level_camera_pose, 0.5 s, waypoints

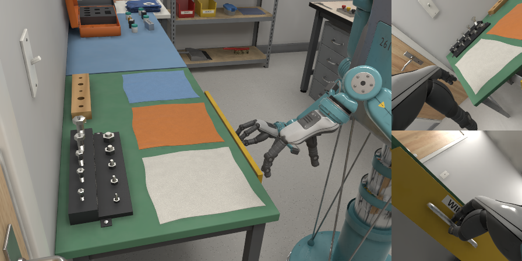R 181 709 1067, -84 50 -22, -48 -87 -13, 5, tips 16 38 124, 23 57 126, 3 59 125. L 226 488 646, 0 100 0, 97 0 25, 96, tips 15 12 123, 21 -106 124, 4 -106 125. Base. Camera 1430, 2 53 85, 100 -4 0
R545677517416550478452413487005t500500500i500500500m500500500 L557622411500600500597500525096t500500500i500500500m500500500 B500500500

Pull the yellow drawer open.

R549677517416550478452413487000t504530486i497476489m501489495 L557622412
